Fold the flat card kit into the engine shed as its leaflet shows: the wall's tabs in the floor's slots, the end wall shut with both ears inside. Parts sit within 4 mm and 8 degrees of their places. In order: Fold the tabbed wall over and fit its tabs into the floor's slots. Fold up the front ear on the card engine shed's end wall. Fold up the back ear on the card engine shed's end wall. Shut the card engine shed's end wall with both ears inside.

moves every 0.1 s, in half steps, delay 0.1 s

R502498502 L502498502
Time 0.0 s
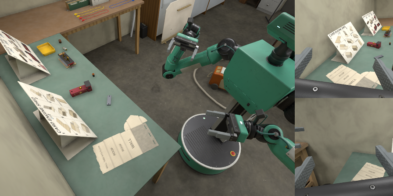C553 R545630416463507407407493536110e551716480 L565642334403507523524534591110e685660261

R502494502 L502494502
R502480502e502484500 L502480502e498484500
R502464502e504468500 L502464502e498466500
R502450502e502454500 L502450502e498452500
R504446502e496448498 L502444502e496450500
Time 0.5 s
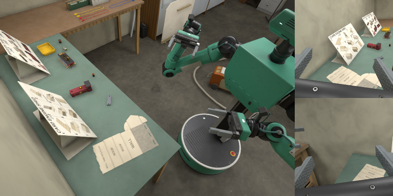C553 R545623416463507407407493536110e550710480 L565636335403507523524534591110e685654261

R502446502e494448499 L502444502e496450500
R500452502e498456498 L502452502e498456500
R500456502e502460498 L502456502e498458500
R502462502e508468499 L502464502e498464500
R504474502e512480501 L502476502e500472500
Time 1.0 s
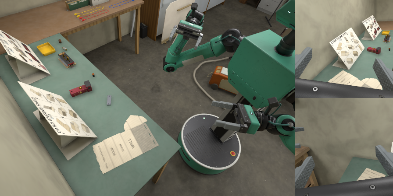C553 R544611416463507407407494536110e550697480 L565623335403507523524534591110e685642261

hold
hold
hold
hold
L502496502
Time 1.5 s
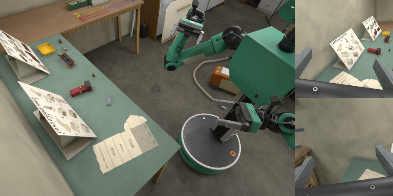C553 R545610416463507407407494536110e551696480 L565623334403507523524534591110e685640261

B501498500
B506493501
B512485502
B520476504
B526468505
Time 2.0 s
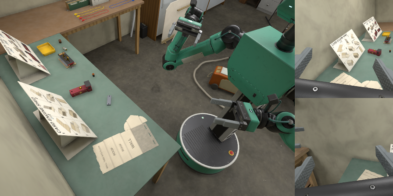C553 R539609417464507407407493536110e544697483 L559622336403507523524534591110e679640264

B532461506
B536455507
B539451508
R502498504 B542449508
B544446508
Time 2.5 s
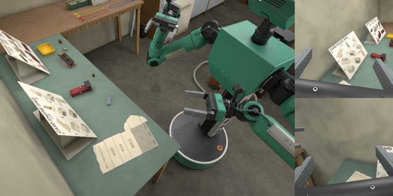C553 R513610425466507406406493534110e521696489 L536622344402507520522534592110e661640273

B544446508
B542447508
B539452507
B536456506
B532461506
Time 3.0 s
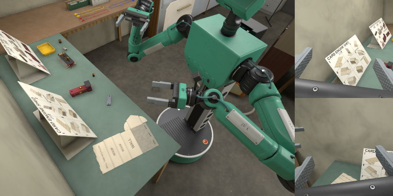C553 R478610435469506405405494531110e481696499 L503622355402507518519534592110e628640288

B526468505
B520476504
B513483502
hold
hold
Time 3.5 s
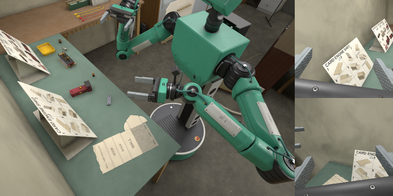C553 R464610438470507405405494530110e467696502 L490622358402507516518534592110e617640293

hold
hold
hold
hold
hold
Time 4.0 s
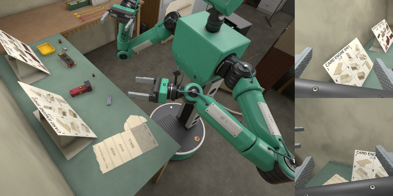C553 R465610438470507405405494530110e467696503 L491622358402507516518534592110e616640294

hold
hold
hold
hold
R505518491506496499500 L480532502512510499500
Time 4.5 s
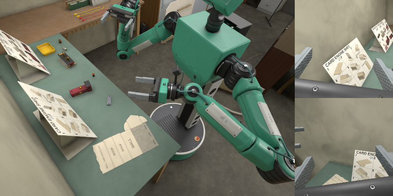C553 R465610438470507405405494530110e467696503 L491622358402507516518534592110e616640294

R508536481512490499500 L460564502526518496497
R510546475516488500500 L450584499533522493500
R508546475516488500497 L450582499533520491500
R510546477514488499500 L452582499531518487500
R512546477514488499500e516520499 L452582499531516485496
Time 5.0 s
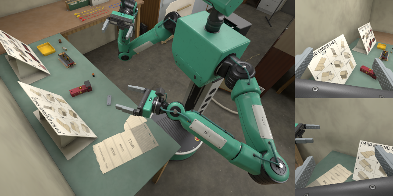C553 R467621431479519404402491519107e470700505 L478642357407507535535506593107e611649294

R512546477514488501500e516518497 L451584497531514483500
R512546475516488500500 L451588497530512479500
R512548477516488499500 L451586495528508475500
R512550477514488499503 L453586492525504472496
R512548479514488501500 L459582490523500470500
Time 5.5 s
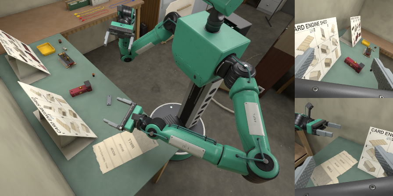C553 R469632425489531405401489509108e473704505 L466663356412513546542477588099e601643294

R514548477514488501494 L461580488521498468500
R512548477514490501500e512514497 L465576487519494466500
R512548477514490499500e514514495 L467572489517490466496
R512548477514490499500e512512497 L471568489515486464500
R514548477514490501500e510510499 L475562486513482467500
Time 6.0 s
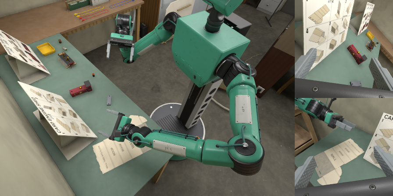C553 R472646418498542409401489497104e476707505 L456684352416529546527450582095e584629298

R514550477512488501500e510512499 L479556486511480467500
R514548477512488501497e510510497 L483554488511478467497
R512548479512490499507e510508497 L485546487509478469500
R514548479512490501500e510508497 L487544487509476471500
R514548479512490501500e510508495 L489540485509474471500
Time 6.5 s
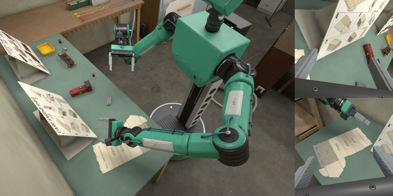C553 R475659412507553415401490486101e479710505 L450698348420549535495438578092e572624304

R514546479512492501500 L493538487508472473500e479520508
R512548479512492501500 L495534486508472473500e484536503
R514548479512490499497 L499536486508470473496e484530505
R514548477512490499507 L497528488508470475500
R512546479510492501500 L499526488508470477500
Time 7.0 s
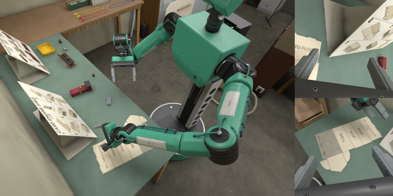C553 R478672405514562422403492476098e481712504 L448709344428566520460437567088e566628306

R514546481510492501500 L501524488508470477500
R516548480510492501500 L503522488506468479500
R514548479510492501500 L503520488506468479500
R514546479510492501497e511508487 L503520488508468479497
R514546479510492501500 L505518489508466481507
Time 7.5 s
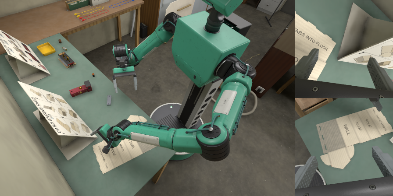C553 R482686399519569431406494468095e483714502 L448716340440580505429445544085e560629310

R514548481510492501500 L507518489508466481500
R514548481508492501500 L507516489508466483500
R514548481508492501500 L507514489508466483500
R514546481508492501500 L507512491508466483500
R514546481508494501503e510508483 L507510491509464485497e476500518
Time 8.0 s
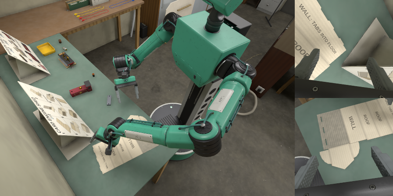C553 R484698394523575437408495461095e485715500 L449720337453588496413454518085e555630313

R516546480508494501500 L509510491509464485500
R516546480508494501497 L509508491507464487507
R514546479508494501500 L511508491509464487500
R514548479508494501500 L511508491509464487500
R514546481508494501500 L511506491509464489500
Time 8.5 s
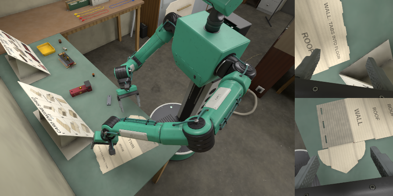C553 R488711388526579445410498455092e487717497 L451723334467594490407466485082e551631316

R516546482506494501500 L509504493507464491500
R516546480506494501500e514508483 L511504493509464491503e483504514
R514544483506496501503e514508481 L512504495507466491500
R509526489 L508502495506478495495
R506508497502498500495 L504500500502492498500
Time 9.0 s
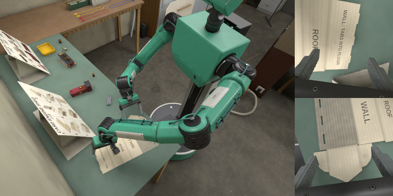C553 R491723383527583451413500451095e490719493 L453725332478597488415475454085e548631319

hold
hold
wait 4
R502496502 L502496502
hold
L502496502
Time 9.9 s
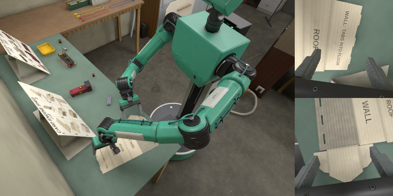C553 R492723383528583452413500450090e490719492 L453725332479597488415476453080e547631319

hold
hold
Re483488508
Re452466521
Re428446529
R498498502e422434529
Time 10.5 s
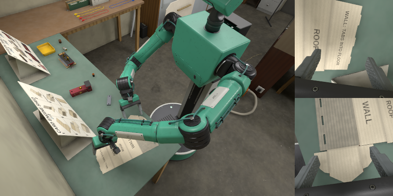C553 R492723383528583452413500450090e482713496 L453725332479597488415476453080e547632319

R500496502498500500500e428430525
R500496502e434426520
Re437426514
Re441422510
Re446422505
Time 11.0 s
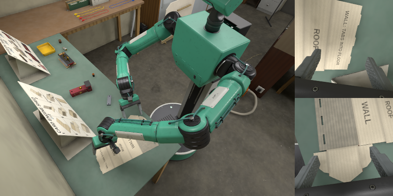C553 R492723383528583451413500450090e464694501 L453725332479597488415476453080e547632319

Re452418500
Re457420496
R500496500e461418492
Re469430489
hold
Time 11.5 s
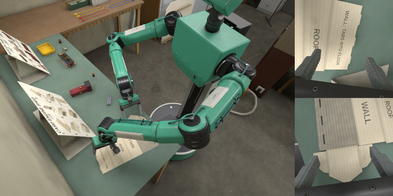C553 R492723383528583451413500450090e453673500 L453725332479597488415476453080e547631319

hold
hold
R501540494498502498500
R499578486496502498500
R501580490
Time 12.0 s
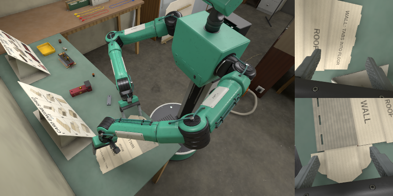C553 R492729382528582451413500451090e454673500 L453724332479597488415476453080e547631319

R502558498e511524493
R502544502e508514495
R504536502
R510522495
R519520486
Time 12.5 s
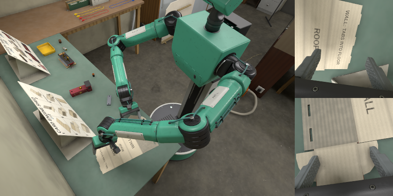C553 R491740380528581449413500451090e457680498 L454724333479597488415476453080e547631319

R532520473
R539520464
R539522466
R532522473
hold
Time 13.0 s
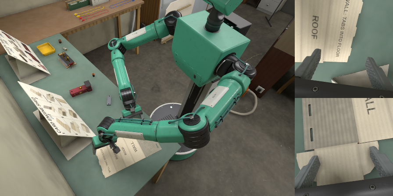C553 R497740374528581449413500451090e458682491 L453724333479597488415476453080e547632319

R514522495
hold
hold
L490522503507504487500
L480548506514510473500
L482558504517514466500
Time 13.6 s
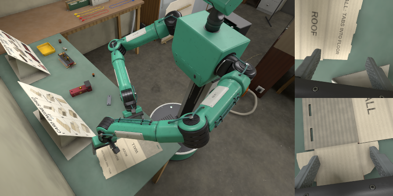C553 R498740374528581449413500451090e458682491 L453726333482598490414479453080e546634320

L492550497517512468500
L502542496512508477500
R510520497 L504538498507504487500
L504534498
L502528498
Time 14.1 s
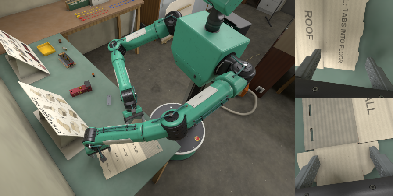C553 R498740374528581449413500451090e458682491 L450740333506600503408507460080e534653335

L502516498
L502506500500500500500
hold
hold
R506522499 L512502503
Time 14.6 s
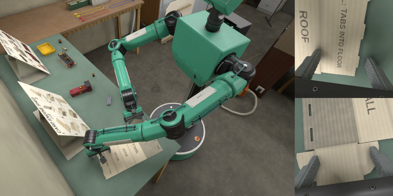C553 R498740373528581449413500451090e458682490 L450742333506600503408506460080e534654336

R502522502 L521500506
L525500510e510488483
R500522502 L521498510504500500500
L513496507516498500500
L511494505530498503500
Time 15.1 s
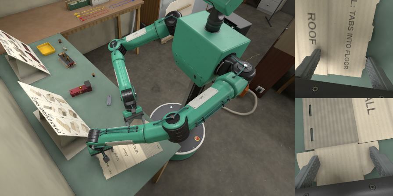C553 R498740374529581449413500451090e458682491 L453742334505600504408506460082e537651331

L511492505539498504500
L509492505539494504500
L507496509526482502500
R498522500 L505498514510474499500
L507494513501482494500
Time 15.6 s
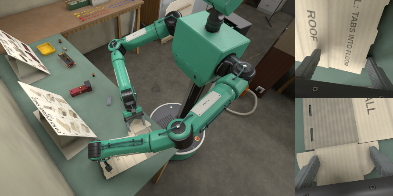C553 R498740374529581449413500450090e458682491 L453740334498595530412512453081e543656326

R496522498 L513490513497494490500
L515488513493500487500e483480514
L517486514489504487500
L520482516487506487500
L524482516485508489500
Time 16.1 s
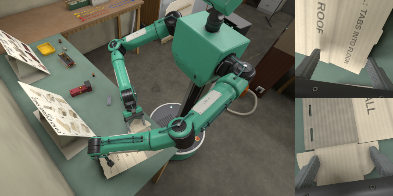C553 R498740374530581449413500450090e458682491 L454737335501598521416512448083e541649326

L528480519482508496500
R496522500 L534480521480508502500
R498522500 L536480521479508508500
L538484521481506510500
R500522502 L538490521485504511500
